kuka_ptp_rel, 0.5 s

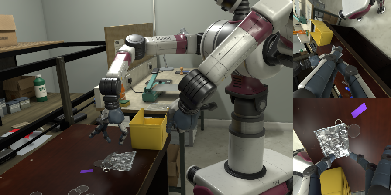R joints 102 24 63 75 99 67 -77, 631 -161 814, 1 -2 -100, 59 -81 2, 38, tips 0 -28 145, 23 103 129, 0 27 147, -23 101 130. L joints 137 28 17 93 9 -54 -118, 540 169 951, -17 -65 -74, 20 72 -67, 0, tips 0 -25 136, 23 -9 156, 0 -32 156, -23 -9 156. Torso joints 180. Camera 989 828 1292, -45 -85 -28, -88 48 -6

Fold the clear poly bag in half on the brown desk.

R: PTP_REL {A1 -4.99, A2 -0.77, A3 0.60, A4 -7.82, A5 0.49, A6 -1.98, A7 -15.96}
R: GRIP(50.1)
L: SET_middle({middle_x 0.0, middle_y 1.8, middle_z 0.7})
